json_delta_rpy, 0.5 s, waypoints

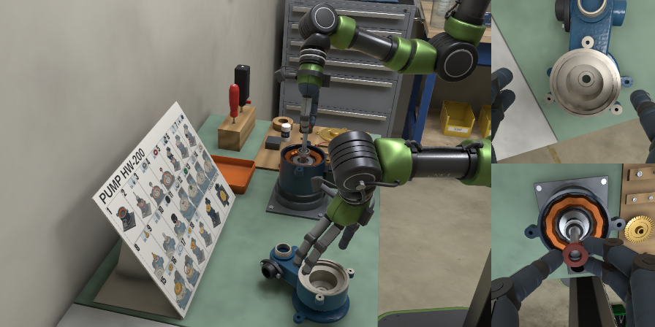R 502 -164 216, -1 0 -100, -33 -94 1, 19, tips 0 -18 145, 12 18 147, -12 17 147. L 532 195 124, 29 -2 -96, -76 -62 -22, 116, tips 0 67 146, 12 -66 147, -12 -66 147. Base. Camera 756 869 740, -9 -85 -52, -100 9 2

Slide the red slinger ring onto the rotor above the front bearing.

{"right": {"position": {"x": -0.7, "y": -0.2, "z": -11.1}, "rotation": {"roll": -0.4, "pitch": 0.5, "yaw": 0.0}, "grip": 0.03, "thumb": {"thumb_x": 0.0, "thumb_y": 2.3, "thumb_z": -0.2}, "index": {"index_x": 0.0, "index_y": -1.9, "index_z": -0.7}, "middle": {"middle_x": 0.0, "middle_y": -1.9, "middle_z": -0.7}}, "left": {"position": {"x": 0.0, "y": -0.1, "z": -0.1}, "rotation": {"roll": 0.0, "pitch": 0.1, "yaw": 0.1}, "thumb": {"thumb_x": 0.0, "thumb_y": 0.3, "thumb_z": -0.1}, "index": {"index_x": 0.0, "index_y": -0.1, "index_z": 0.3}, "middle": {"middle_x": 0.0, "middle_y": -0.2, "middle_z": 0.3}}, "base": {"forward": 0.2, "left": 0.0, "turn_left": 0.0}}
